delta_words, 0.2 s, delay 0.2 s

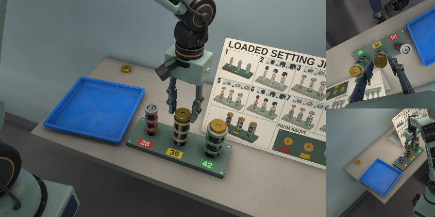R 67 498 507, 1 100 0, -85 1 52, 53. Base. Camera 653, 2 70 72, 100 -2 0

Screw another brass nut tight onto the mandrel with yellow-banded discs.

R right 0 ccw 55
